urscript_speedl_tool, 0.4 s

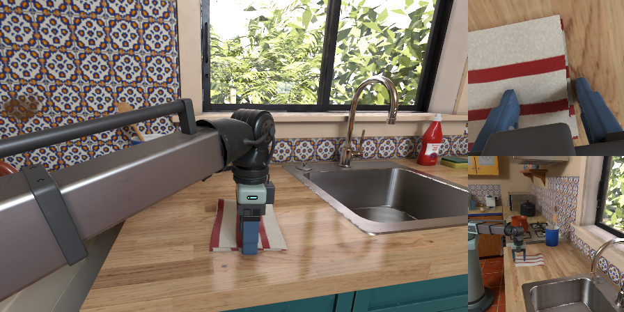R 33 278 405, 0 100 -1, 3 -1 -100, 64. Camera 292, 0 26 97, 100 -2 0

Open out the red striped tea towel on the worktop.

speedl(in_tool([-0.034, 0.044, -0.002, -0.02, 0.01, -0.31]), a=5)
rq_move(83)
